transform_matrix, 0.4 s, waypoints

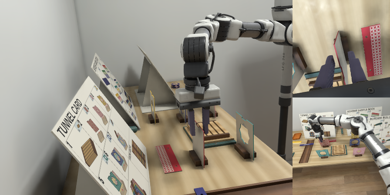R 788 373 906, 0 1 -100, 100 -7 0, 26. Base. Camera 1051 1068 1235, -17 -94 -29, -98 20 -9
matrix: 0.074 0.997 0.001 0.788 0.997 -0.074 0.005 0.373 0.006 0.001 -1.000 0.906; gripper: 0.026
base: 0.000 0.000 0.000

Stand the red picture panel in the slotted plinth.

matrix: 0.074 0.997 -0.002 0.788 0.997 -0.074 0.004 0.373 0.004 -0.003 -1.000 0.906; gripper: 0.000
